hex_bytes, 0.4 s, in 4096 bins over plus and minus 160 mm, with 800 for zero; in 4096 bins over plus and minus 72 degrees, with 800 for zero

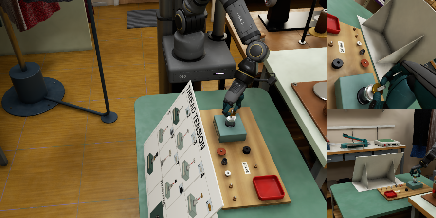R 213 743 794, 0 100 0, -76 0 -65, 9, tips 14 23 91, 15 53 92, 5 37 54. Base. Camera 840, -1 67 74, 100 2 0

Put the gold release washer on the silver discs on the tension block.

7F57F7857800800800FFF800800800800800800800800800800800800
